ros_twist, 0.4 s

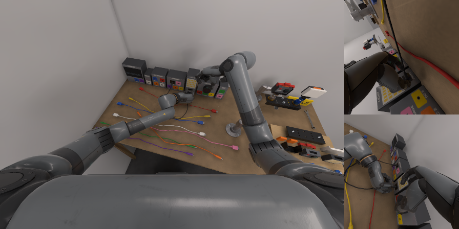R 599 -180 982, 3 6 -100, 72 69 6, 18, tips 17 22 107, 26 70 109, 6 44 75, -13 40 67. L 649 -109 863, 92 -26 -29, 30 94 13, 14, tips 24 -24 124, 26 -75 124, 6 -35 76, -12 -33 68. Base. Head 0 58. Camera 119 0 1440, 53 0 -85, 0 -100 0

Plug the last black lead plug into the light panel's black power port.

right_twist: {linear: {x: 0.000, y: 0.000, z: 0.000}, angular: {x: 0.00, y: 0.00, z: 0.00}}
right_gripper: {position: 0.019}
right_thumb: {thumb_x: 0.000, thumb_y: 0.000, thumb_z: 0.000}
right_index: {index_x: 0.000, index_y: 0.000, index_z: 0.000}
right_middle: {middle_x: 0.000, middle_y: 0.000, middle_z: 0.000}
right_ring: {ring_x: 0.000, ring_y: 0.000, ring_z: 0.000}
left_twist: {linear: {x: -0.008, y: 0.000, z: -0.008}, angular: {x: 0.00, y: -0.02, z: 0.09}}
left_gripper: {position: 0.014}
left_thumb: {thumb_x: 0.000, thumb_y: 0.000, thumb_z: 0.000}
left_index: {index_x: 0.000, index_y: 0.000, index_z: 0.000}
left_middle: {middle_x: 0.000, middle_y: 0.000, middle_z: 0.000}
left_ring: {ring_x: 0.000, ring_y: 0.000, ring_z: 0.000}
cmd_vel: {linear: {x: 0.000, y: 0.000}, angular: {z: 0.000}}
head: {pan: 0.00, tilt: 0.00}
